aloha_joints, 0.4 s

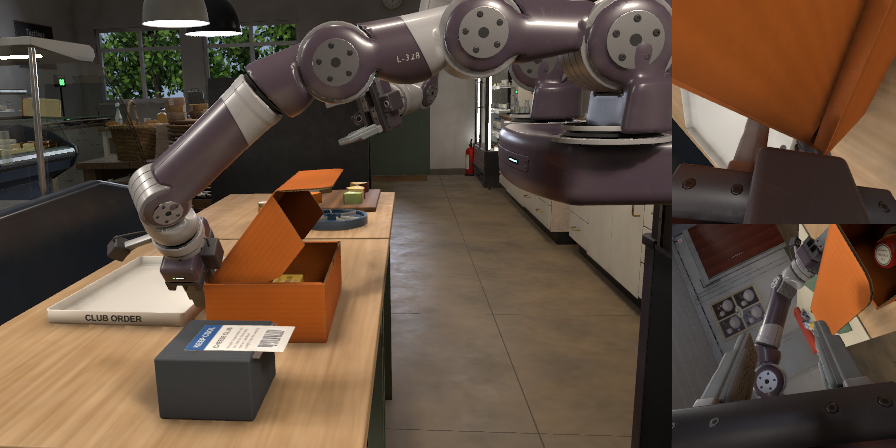R joints 22 -9 67 106 -79 -74 -62, 409 -100 309, 58 78 -22, -30 -5 -95, 56. L joints 3 85 2 44 -133 -62 -31, 609 78 66, 1 -64 -76, -1 76 -64, 28. Torso joints 776. Base. Camera 299 949 351, 12 -97 -21, -99 -11 -3
[0.061, 1.482, 0.029, 0.771, -2.319, -1.073, -0.539, 0.30, 0.377, -0.164, 1.176, 1.855, -1.379, -1.284, -1.081, 0.59, 0.776, 0.000, 0.000, 0.000]

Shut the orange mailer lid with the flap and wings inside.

[0.060, 1.482, 0.027, 0.770, -2.324, -1.075, -0.532, 0.30, -0.156, -0.259, 0.986, 1.951, -0.913, -0.729, -0.744, 0.59, 0.776, 0.000, 0.000, 0.000]
